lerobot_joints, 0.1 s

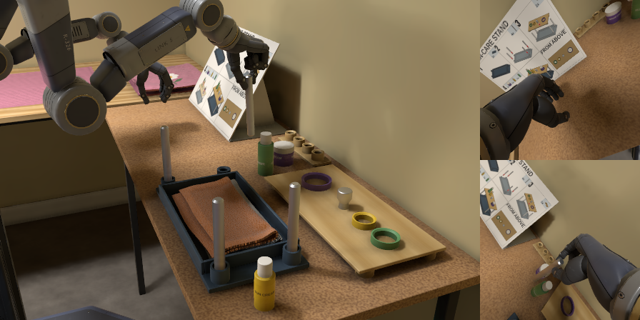R joints -24 14 11 101 9 -65 -15, 523 -46 222, 21 9 -97, 87 44 23, 6, tips 15 31 124, 16 58 125, 7 45 63, -10 41 56, -22 41 51. L joints 10 -19 9 114 16 -60 -22, 362 261 111, 0 0 -100, -100 1 0, 34, tips 15 -22 125, 21 -71 125, 4 -72 125, -13 -72 122, -28 -74 109. Torso joints 711. Base. Camera 101 -1065 521, 33 85 -41, 93 -37 -1
{"right_j1.pos": -24.3, "right_j2.pos": 14.0, "right_j3.pos": 11.2, "right_j4.pos": 100.8, "right_j5.pos": 8.9, "right_j6.pos": -65.4, "right_j7.pos": -15.0, "right_grip.pos": 6, "right_thumb_x.pos": 15.3, "right_thumb_y.pos": 30.6, "right_thumb_z.pos": 124.3, "right_index_x.pos": 15.7, "right_index_y.pos": 58.5, "right_index_z.pos": 125.3, "right_middle_x.pos": 6.8, "right_middle_y.pos": 44.9, "right_middle_z.pos": 63.0, "right_ring_x.pos": -10.2, "right_ring_y.pos": 41.4, "right_ring_z.pos": 56.4, "right_little_x.pos": -21.5, "right_little_y.pos": 41.2, "right_little_z.pos": 51.3, "left_j1.pos": 10.4, "left_j2.pos": -19.3, "left_j3.pos": 8.6, "left_j4.pos": 113.8, "left_j5.pos": 16.0, "left_j6.pos": -60.0, "left_j7.pos": -21.8, "left_grip.pos": 36, "left_thumb_x.pos": 15.0, "left_thumb_y.pos": -22.0, "left_thumb_z.pos": 124.6, "left_index_x.pos": 20.9, "left_index_y.pos": -70.9, "left_index_z.pos": 125.2, "left_middle_x.pos": 3.9, "left_middle_y.pos": -71.5, "left_middle_z.pos": 125.3, "left_ring_x.pos": -12.6, "left_ring_y.pos": -71.7, "left_ring_z.pos": 122.1, "left_little_x.pos": -27.7, "left_little_y.pos": -73.9, "left_little_z.pos": 108.9, "t1.pos": 710.9, "forward.pos": 0.0, "left.pos": 0.0, "turn_left.pos": 0.0}

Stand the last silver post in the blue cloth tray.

{"right_j1.pos": -22.0, "right_j2.pos": 5.5, "right_j3.pos": 12.5, "right_j4.pos": 108.8, "right_j5.pos": 14.2, "right_j6.pos": -66.8, "right_j7.pos": -19.3, "right_grip.pos": 0, "right_thumb_x.pos": 16.9, "right_thumb_y.pos": 45.2, "right_thumb_z.pos": 120.1, "right_index_x.pos": 17.8, "right_index_y.pos": 45.7, "right_index_z.pos": 120.9, "right_middle_x.pos": 6.7, "right_middle_y.pos": 44.3, "right_middle_z.pos": 63.1, "right_ring_x.pos": -10.3, "right_ring_y.pos": 42.5, "right_ring_z.pos": 55.9, "right_little_x.pos": -21.1, "right_little_y.pos": 41.2, "right_little_z.pos": 51.2, "left_j1.pos": 10.4, "left_j2.pos": -19.3, "left_j3.pos": 8.5, "left_j4.pos": 113.8, "left_j5.pos": 15.9, "left_j6.pos": -59.9, "left_j7.pos": -21.8, "left_grip.pos": 36, "left_thumb_x.pos": 14.9, "left_thumb_y.pos": -22.1, "left_thumb_z.pos": 124.6, "left_index_x.pos": 21.0, "left_index_y.pos": -71.0, "left_index_z.pos": 125.8, "left_middle_x.pos": 3.8, "left_middle_y.pos": -72.2, "left_middle_z.pos": 126.1, "left_ring_x.pos": -12.6, "left_ring_y.pos": -71.7, "left_ring_z.pos": 122.1, "left_little_x.pos": -27.6, "left_little_y.pos": -74.0, "left_little_z.pos": 108.9, "t1.pos": 710.9, "forward.pos": -0.1, "left.pos": -0.1, "turn_left.pos": 0.0}
